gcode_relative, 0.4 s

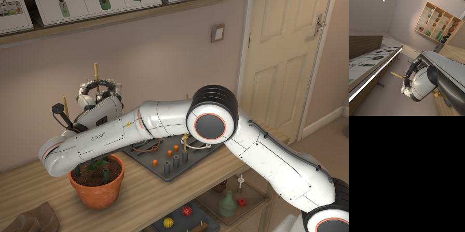R 763 140 413, 87 -44 22, -45 -89 -1, 0, tips 24 54 154, 27 75 157, 9 64 89, -15 60 80, -31 59 73. Camera -91 653 887, 61 -60 -52, -70 -71 1

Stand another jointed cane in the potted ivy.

G91 G1 X1.1 Y2.6 Z-11.0
